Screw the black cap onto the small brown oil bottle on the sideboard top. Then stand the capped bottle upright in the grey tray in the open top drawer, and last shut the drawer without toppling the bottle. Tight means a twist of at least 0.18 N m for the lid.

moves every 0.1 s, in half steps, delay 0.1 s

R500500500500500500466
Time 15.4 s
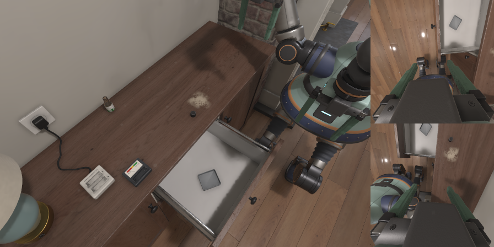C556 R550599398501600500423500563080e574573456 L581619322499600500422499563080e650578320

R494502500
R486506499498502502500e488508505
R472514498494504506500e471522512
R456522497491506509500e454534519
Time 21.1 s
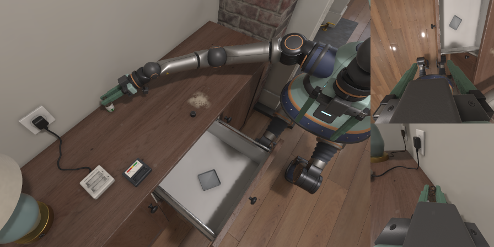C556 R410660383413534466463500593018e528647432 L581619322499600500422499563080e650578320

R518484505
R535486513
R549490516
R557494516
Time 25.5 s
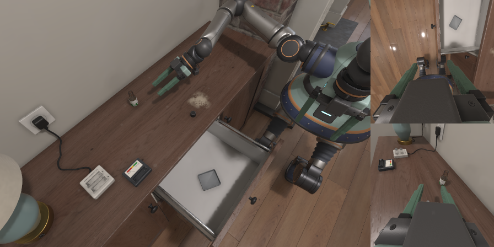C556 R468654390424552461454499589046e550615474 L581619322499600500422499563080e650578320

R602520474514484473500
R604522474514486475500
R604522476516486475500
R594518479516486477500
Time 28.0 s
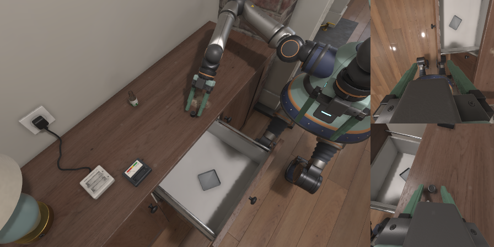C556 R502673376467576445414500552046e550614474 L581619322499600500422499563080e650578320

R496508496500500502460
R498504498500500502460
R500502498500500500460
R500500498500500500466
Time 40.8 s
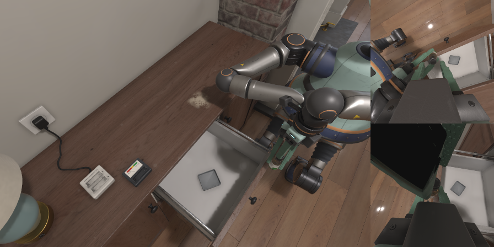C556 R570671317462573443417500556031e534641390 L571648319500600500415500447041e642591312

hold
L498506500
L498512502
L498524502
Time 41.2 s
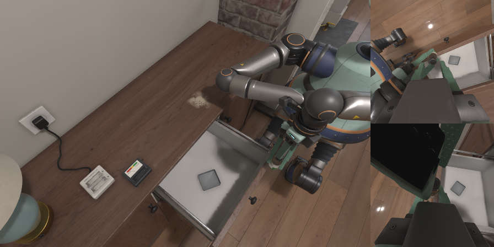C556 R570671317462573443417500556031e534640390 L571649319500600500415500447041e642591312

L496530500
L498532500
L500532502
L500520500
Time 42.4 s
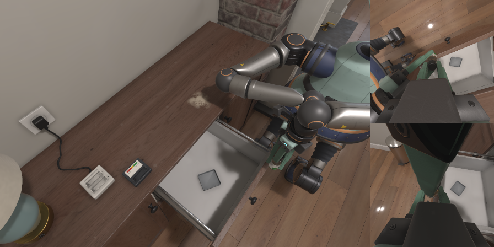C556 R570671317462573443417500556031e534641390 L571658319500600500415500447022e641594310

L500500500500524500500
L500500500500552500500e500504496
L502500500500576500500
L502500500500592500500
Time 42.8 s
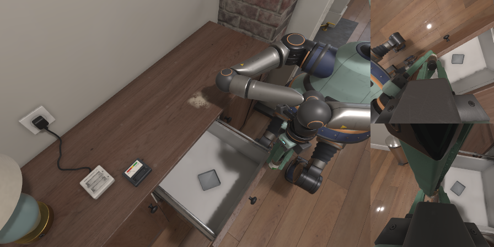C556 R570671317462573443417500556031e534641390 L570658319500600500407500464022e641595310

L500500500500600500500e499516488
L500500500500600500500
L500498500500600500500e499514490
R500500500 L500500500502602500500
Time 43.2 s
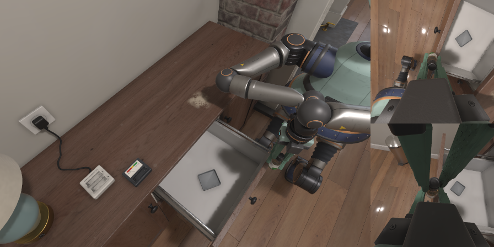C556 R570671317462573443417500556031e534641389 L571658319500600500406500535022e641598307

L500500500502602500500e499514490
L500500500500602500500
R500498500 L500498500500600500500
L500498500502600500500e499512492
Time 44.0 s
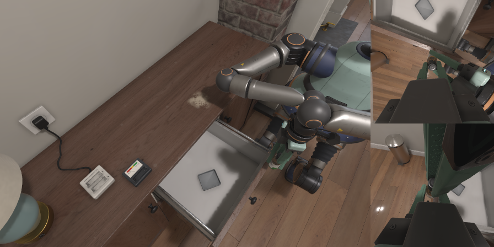C556 R570671317462573444417500556031e534640389 L571658319500600500532500595022e639605303

L500498502502602500500
L500500500502602500500e498510496
L500500500502602500500
L500498502502602500500
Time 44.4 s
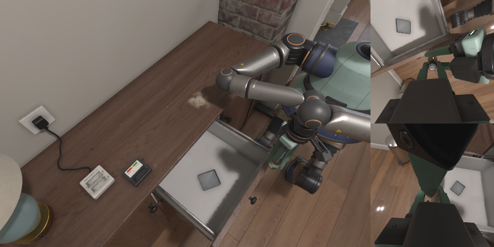C556 R570671317462573444417500556031e534640389 L571658319500600500589500545022e639607302

R500498500 L500498502502600500500e498508498
L500498502502602500500
L500498500502602498500
L500500500502602498500e498506500
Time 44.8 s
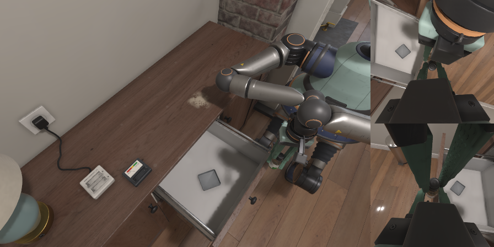C556 R570670318462573444417500556031e534640390 L571658319500600500596500471022e639610301

L500500500502600500500
L502500500500598500500
L502500500500578500500
L502500500500554498500
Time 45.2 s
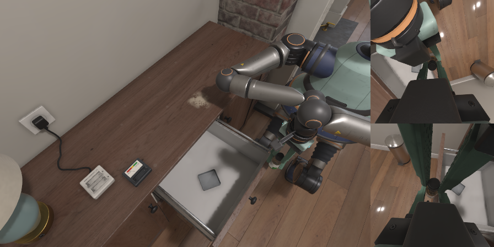C556 R570670317462573444418500557031e534640389 L570658319500600500550500414022e638612301

L502500500500530498500
hold
hold
L502500500500506500512
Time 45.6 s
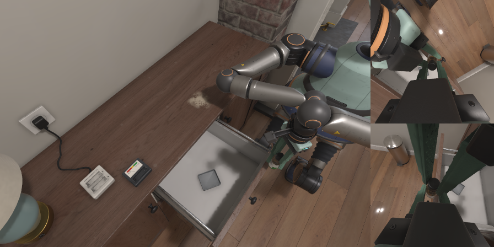C556 R570670318460573444418500558031e534640389 L570658319500600500530500405023e638613301

hold
hold
hold
L500498506
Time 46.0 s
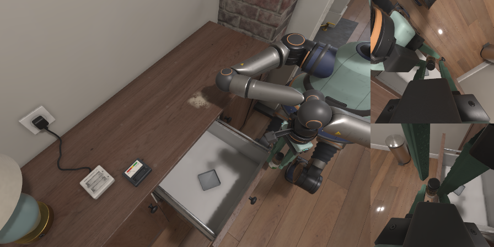C556 R570670318462573443417500556031e534640390 L571658319500600499528499404034e638613301

L500494506
L500486506
L504476502
L511468493
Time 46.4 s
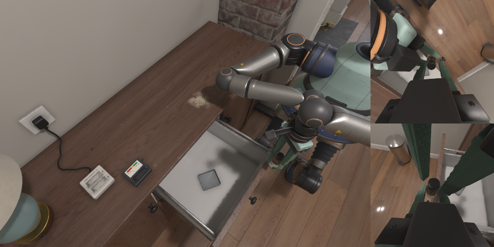C556 R570670318462573443417500556031e534640390 L571657319500600500527500404035e638612301

R496498502500504500500e498486500 L523464484e521476490
R491496507500508500500e498480502 L536464479
R485494515500514500500e498476502 L556472472
R478494522500520500500e496464504 L573480467
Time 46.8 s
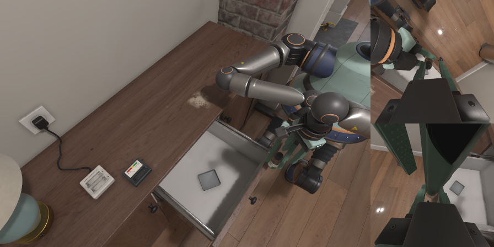C556 R569670318460573444419500558031e534638390 L576649316500600500527500404035e642607299

R472494528500528500500e498462504 L583488468e576488452
R465490533500534500500e500460504 L590492475e586480454
R461492537500536500500e500458506 L595502487e587490461
R461490537500538500500e501450510 L596504497e583500466
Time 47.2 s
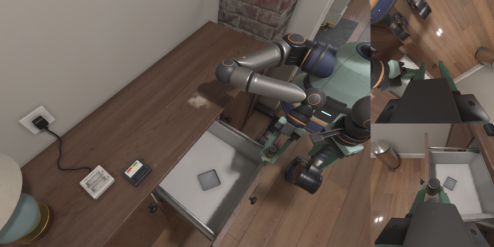C556 R563669324450573453432500573031e533630391 L593646310499600499527500404035e659605288

R461490539500538500500e503448510 L596504505e578506472
R463490539502536500500e503450512 L590504509e576508478
R463494537502536500500e503460512 L573504510e561506487
R461498533500534500500e503468512 L562504507
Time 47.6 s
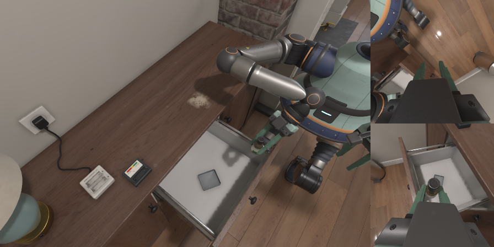C556 R554667333439573469455500589031e533619393 L614647311499600499528500404035e677606282

R460510525500528500500e501476514 L544502505
R461524515500520500500e499482514 L526502504
R460540501500512500500e499486510 L510502501
R459552489e500492506
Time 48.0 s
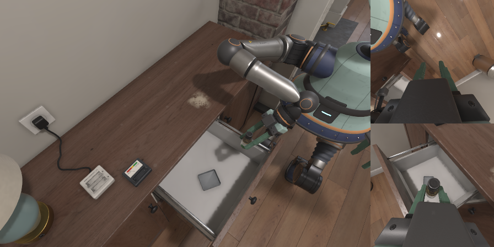C556 R545669338434573483475500597031e533614396 L624648312499600499527500404035e686607281

R455562483e496508504 L500500500
R456568479500498500500
R456572477500496500500
R454574476500494500500e488550503
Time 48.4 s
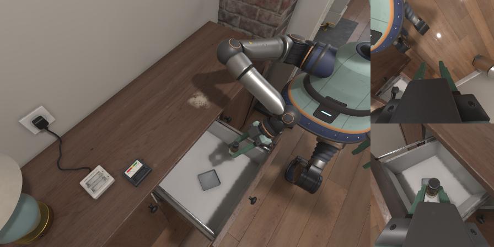C556 R536682335433573485477500597031e533616397 L625648312500600500527500404035e686607281

R454572476e490550501
R456572477498496500500
R458570477498494500500
R460568479
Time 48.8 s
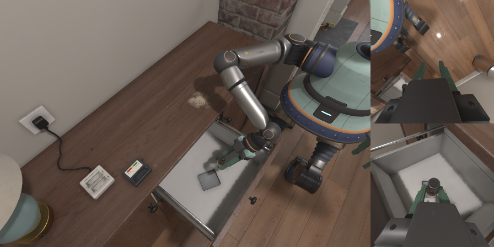C556 R526698330434573483474500597031e531626396 L625648312500600500527500404035e686606281

R463560481500496500500
R471544486
R481530490
R488518493
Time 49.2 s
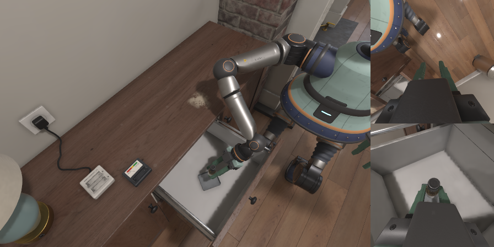C556 R518711326435573481472500596031e531633394 L625648312500600500527500404035e686606281

R496508496
R498502500
hold
hold
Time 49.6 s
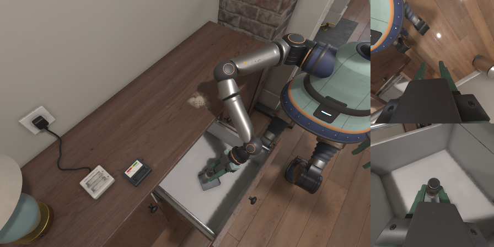C556 R516714324435573480471500596031e532634394 L625648312500600500527500404035e686606281

R500506500
R500514500
R502524502
R502532502
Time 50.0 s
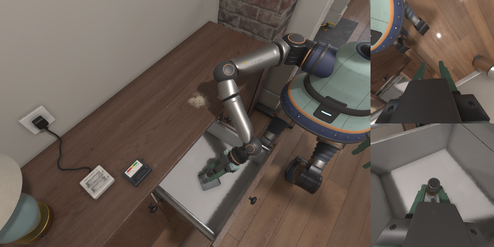C556 R516716325435573481472500596031e532635393 L625648312500600500527500404035e686606281

R502536502500498500500
R500534502
R500528502
R500520500
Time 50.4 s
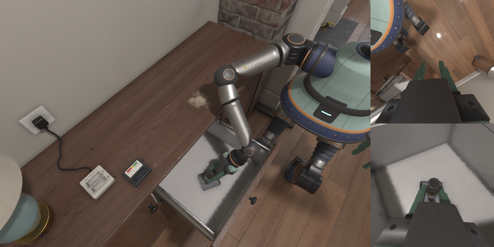C556 R516723325435573480471500596031e533640392 L625648312500600500527500404035e686606281

R500512500
R500508500
hold
hold
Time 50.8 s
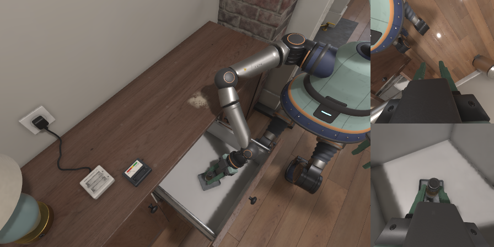C556 R516726325435573480471500596031e533641392 L625648312500600500527500404035e686606281

R500504500500500500517
hold
hold
hold
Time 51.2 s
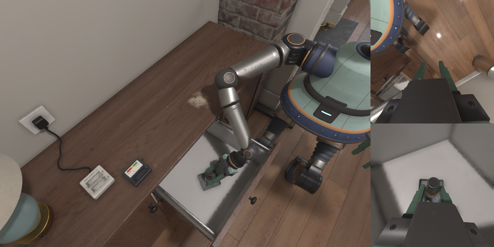C556 R516727325435573480471500596043e533642392 L625648312500600500527500404035e686607281

R502498500
R504494500
R506488502
R510476503
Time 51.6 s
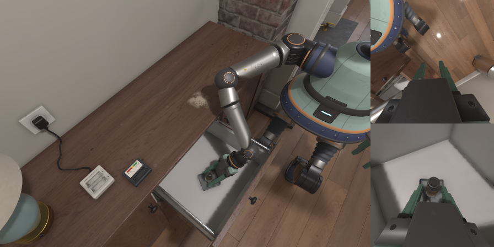C556 R517726325435573480471500596048e533641392 L625648312500600500527500404035e686606281

R516466503
R520458506
R522456506
R522448502500498498500
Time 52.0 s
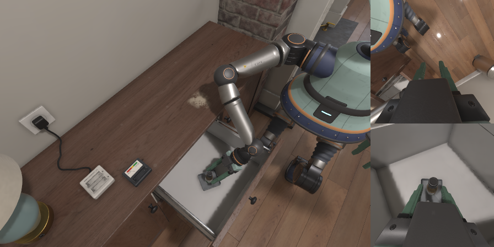C556 R520719326435573480471500596048e532638393 L625648312500600500527500404035e686606281

R522442498500496498500
R523440494502494498500
R519446489502492498500
R513460489500492498500
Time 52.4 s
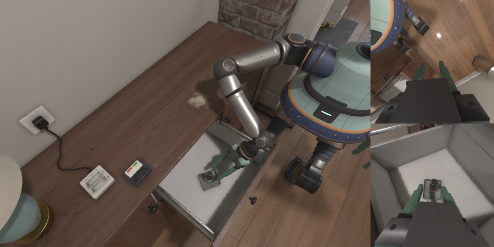C556 R525707326436574478468500595048e531631395 L625648312500600500527500404035e686606281

R509476493500496498500
R504488496
hold
hold
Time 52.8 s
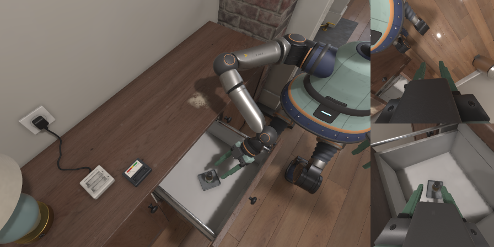C556 R527700324438575476465500594048e531627395 L625648312500600500527500404035e686606281

hold
R504492498500498498500
R508478495502494498500
R513458489502492498500
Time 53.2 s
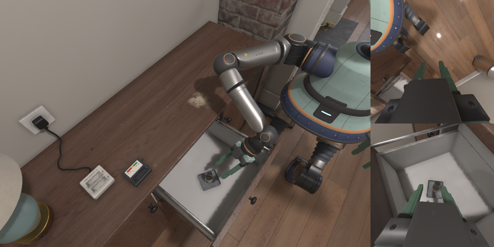C556 R527699324439575476463500593048e531627396 L625648312500600500527500404035e686606281

R517442485502490496500
R526426480502486494500e506454506
R534416473502484494460
R543424463502484494460
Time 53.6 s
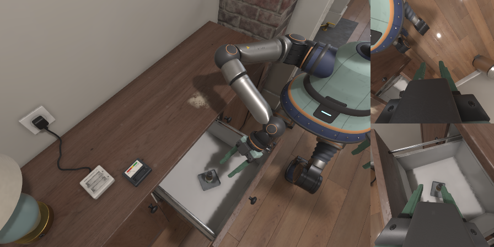C556 R532685320444578472455500589047e532620397 L625648312500600500528500404035e686607281

R552442456502486496460
R562466447502488496466
R569484439502488496500
R571498433502490496500
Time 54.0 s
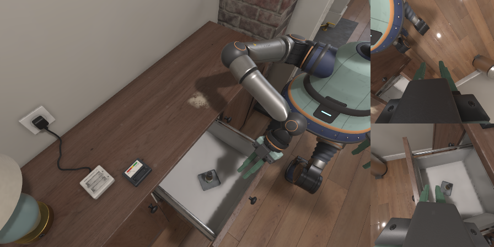C556 R544674309449580468446500584011e536613390 L625648312500600500527500404035e686607281

R571508433502490496500
R564522445502492496500
R549534460500494498500
R532548476
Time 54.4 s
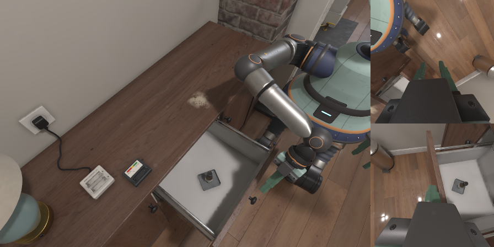C556 R559677297454582466441499581000e545614376 L625648312500600500527500404035e686607281

R517556491498498500500
R502552504
R489542513
R476526520
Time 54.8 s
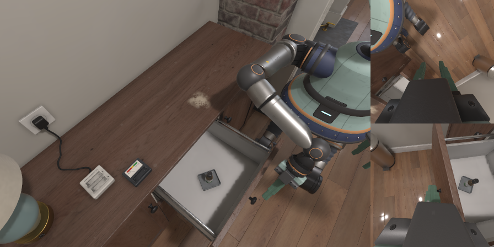C556 R562688295454582465440500580000e548620371 L625648312500600500527500404035e686607281

R470514526500502500500
R461504531500504502500
R455500537500508502500
R442500546500516504500
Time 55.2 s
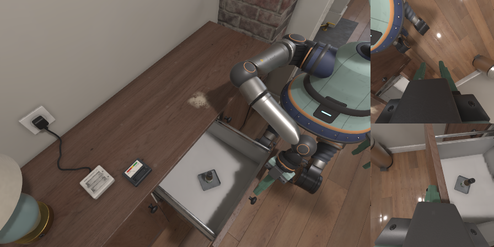C556 R556691300455582464440502580000e543622376 L625648312500600500527500404035e686607281

R419500564501526510500
R414500570503528510500
R417500568503528510500
R418500570503528510500
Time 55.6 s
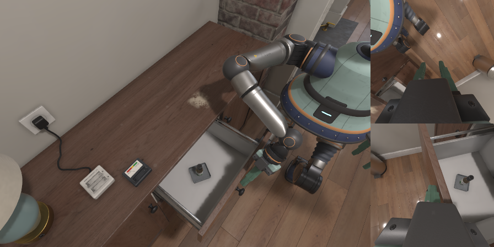C556 R544691309448580469450502586000e538621384 L625648312500600500527500404035e686607281

R418500570501528510500
R420500570501530510500
R418500572503530510500e485494537
R418500574503530510500
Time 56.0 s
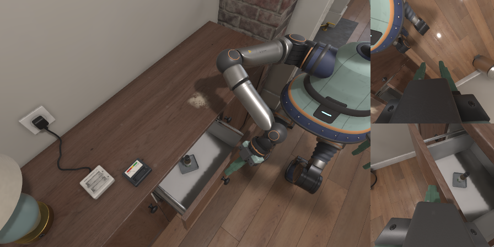C556 R531691320441577475463502593000e533621393 L625648312500600500527500404035e686607281

R420500576503532510500
R424498574503530510500
R424498576503530510500
R428498575503530510500
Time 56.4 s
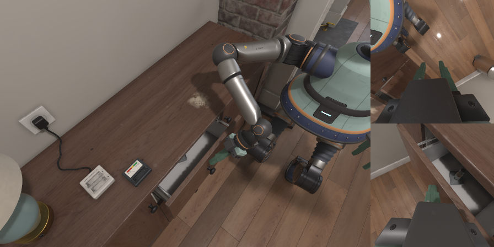C556 R517691330434574483478502597000e530621401 L625648311500600500527500404035e686607281

R430498575505528508500
R438498569506524506500
R447498564506522506500
R460498553
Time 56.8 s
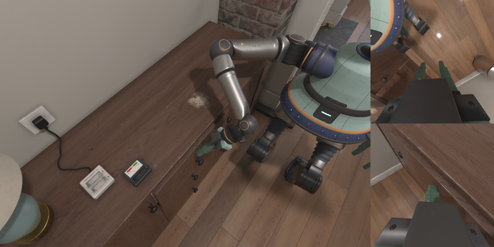C556 R505691340430571490489503599000e528622409 L625648311500600500527500404035e686607281

R468500546
R477500540
R481500535
hold
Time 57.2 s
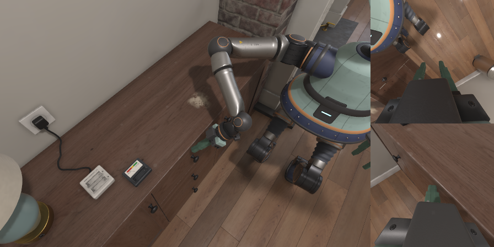C556 R501691343430571491491503600000e527622413 L625648311500600500527500404035e686607281

hold
R492500527
R500500520
R515498507
